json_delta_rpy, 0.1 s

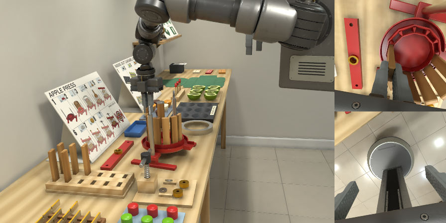R 281 -60 365, 0 0 -100, 0 -100 0, 110. L 587 213 172, 0 0 -100, -99 -14 0, 9. Base. Camera -88 1142 511, 51 -81 -29, -85 -53 -5

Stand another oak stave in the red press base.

{"left": {"position": {"x": 0.4, "y": 0.2, "z": -4.7}, "grip": 0.00}}
